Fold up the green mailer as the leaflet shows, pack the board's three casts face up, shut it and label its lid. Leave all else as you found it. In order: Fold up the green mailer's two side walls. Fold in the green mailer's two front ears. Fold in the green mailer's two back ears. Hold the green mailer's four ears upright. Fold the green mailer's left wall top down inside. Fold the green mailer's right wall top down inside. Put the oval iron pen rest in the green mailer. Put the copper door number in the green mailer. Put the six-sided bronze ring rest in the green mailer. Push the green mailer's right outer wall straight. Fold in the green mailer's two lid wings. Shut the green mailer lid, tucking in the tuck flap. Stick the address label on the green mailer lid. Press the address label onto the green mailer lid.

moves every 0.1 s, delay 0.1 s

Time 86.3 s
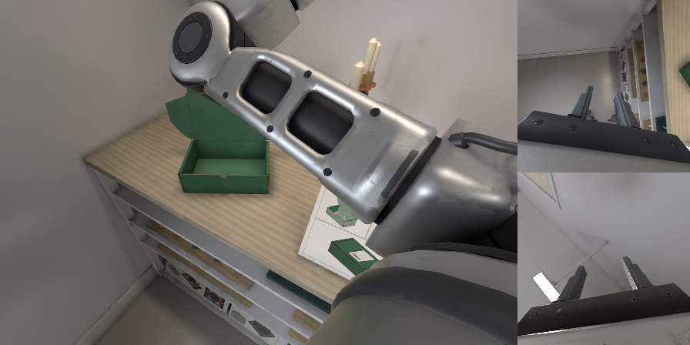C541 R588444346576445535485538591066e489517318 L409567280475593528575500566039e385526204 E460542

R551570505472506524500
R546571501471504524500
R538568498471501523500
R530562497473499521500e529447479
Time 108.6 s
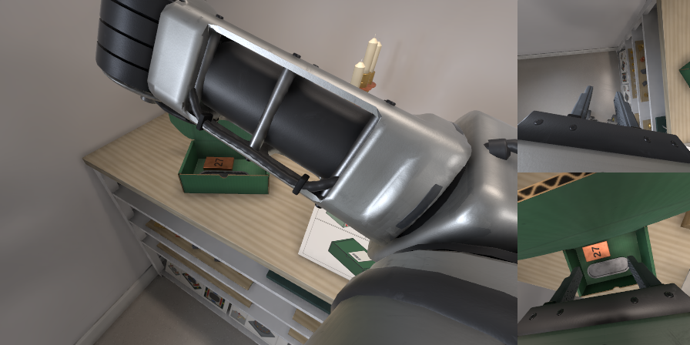C541 R479577388501597524600501493082e481509304 L409567280475593528575500566039e385526204 E460542

R563467476498508500500e514459488
R563467475499508500500e522452489
R561466473499507500500e523456488
R560465472499506500500e520466487
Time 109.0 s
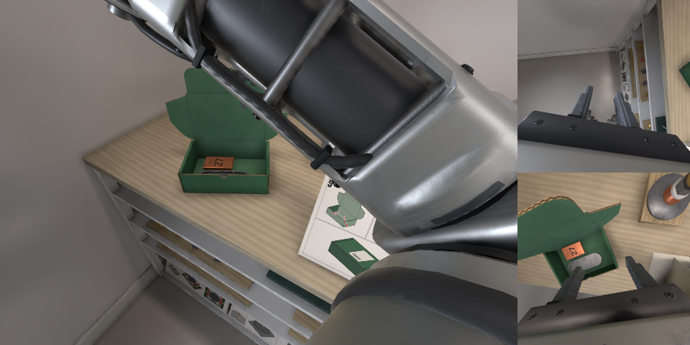C541 R508560377502598522598502480076e489487296 L409567280475593528575500566039e385526204 E460542

R559465471499506499500e518472487
R559467470499507499497e518475487
R561474472500511499500e518480493
R564485475500516499500e518486501
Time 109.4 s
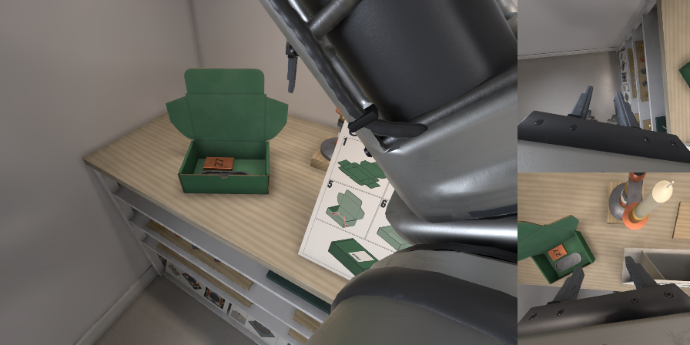C541 R530547366504598521596502473073e495478292 L409567280475593528575500566039e385526204 E460542

R567499478500523499500e518492514
R570511481500529499500e519499525
R571519483500532498500e522504534
R572523484499534498500e527508540
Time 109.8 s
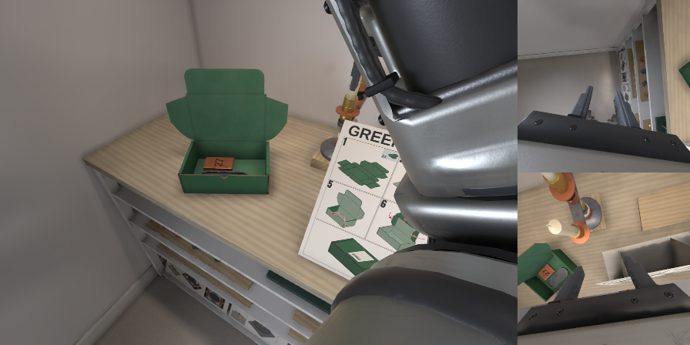C541 R562547356511598519579503439073e505474300 L409567280475593528575500566039e385526204 E460542

R573523484500535498500e533510543
R572523483500535498500e538514542
R568523483500531498500e542515538
R564524484500525498500e545515533
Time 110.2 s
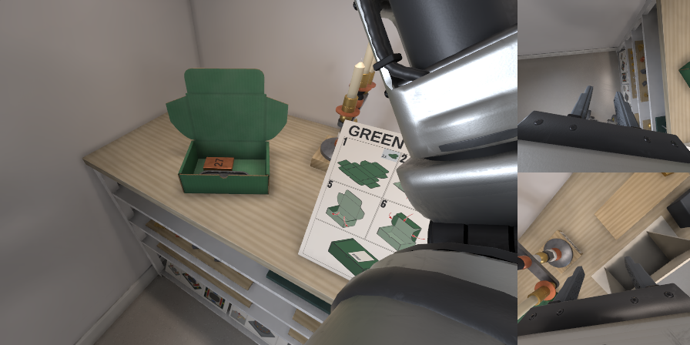C541 R588555350519598511546501411073e516478314 L409567280475593528575500566039e385526204 E460542

R557524484500516498500e545513525
R550524484500509498500e544510517
R546524484500505498500e544509511
R545524485500503498500e545509507
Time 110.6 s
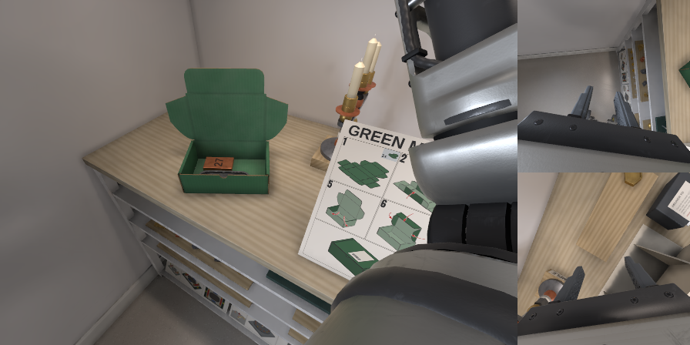C541 R615567342523597505521501402073e540484326 L409567280475593528575500566039e385526204 E460542

R544524485500502498500
R543524485500502498500
R542524485500502499500
R542524485500502499500
